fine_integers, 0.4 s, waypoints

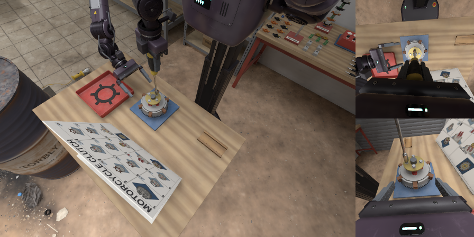R 340 -179 937, 0 84 -54, 100 0 0, 110. L 314 -91 1112, 1 0 -100, 16 99 0, 29. Base. Camera 611 255 1539, -38 -28 -88, -65 76 4
34035,-17851,93655,-16174,-16153,-8842,10952,31435,-9105,111201,2504,31249,-49,2912,0,0,0

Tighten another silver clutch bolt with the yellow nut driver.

34036,-17854,93669,-16170,-16147,-8841,10952,31466,-9295,111154,-11354,29234,22,22,2,6,-3
